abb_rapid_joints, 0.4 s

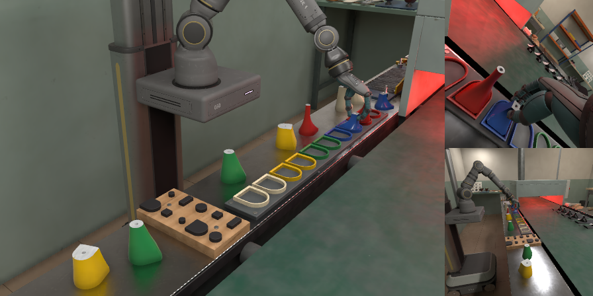R joints -38 30 -24 112 -13 7 38, 526 119 815, -1 2 -100, 100 -7 -1, 15, tips 13 25 105, 21 52 106, 6 53 105. Torso joints 482. Base. Camera 959 -1006 1277, -56 70 -44, 78 62 0
MoveAbsJ [-38.3,29.8,-24.3,112.1,-13.5,6.8,37.5], vmax, fine, tool0;
g_MoveTo 15.5;
Set_thumb [12.6,24.5,104.6];
Set_index [21.0,52.1,106.0];
Set_middle [5.6,53.0,104.9];
Set_torso [482.1];
Set_base [0.0,0.0,0.0];

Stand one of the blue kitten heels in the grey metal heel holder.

MoveAbsJ [-40.7,26.4,-26.5,111.9,-13.8,11.0,38.4], vmax, fine, tool0;
g_MoveTo 24.3;
Set_thumb [12.5,21.5,104.6];
Set_index [21.0,57.3,106.0];
Set_middle [5.7,56.2,105.8];
Set_base [0.0,-0.1,0.0];
